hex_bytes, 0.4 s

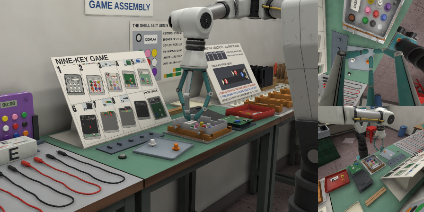R 100 281 1100, -5 100 -6, 63 -1 -77, 19, tips 0 -16 199, 14 8 199, -14 8 200. Camera 1151, 0 22 98, 100 -1 0

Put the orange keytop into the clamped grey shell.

5328E7926800800800E3E800800800800800800800800800
